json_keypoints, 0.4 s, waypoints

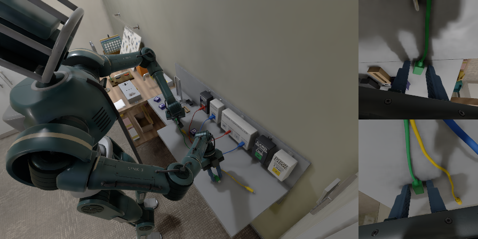R 499 -135 17, 15 -48 -86, 96 28 1, 30. L 390 302 16, 4 50 -86, -100 7 0, 30. Base. Camera 331 -515 821, 7 70 -71, 97 -20 -11
{"right": {"points": [481.2, -77.6, 120.3, 475.1, -142.3, 16.4, 522.7, -128.2, 16.7]}, "left": {"points": [385.3, 242.2, 120.2, 364.8, 304.2, 16.5, 414.3, 300.7, 16.5]}, "base": [0.0, 0.0, 0.000]}

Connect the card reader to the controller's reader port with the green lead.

{"right": {"points": [481.9, -76.8, 120.5, 490.0, -137.3, 16.7, 509.2, -131.6, 16.8]}, "left": {"points": [385.0, 242.0, 120.2, 379.3, 302.9, 16.5, 399.2, 301.5, 16.5]}, "base": [0.1, 0.1, 0.000]}
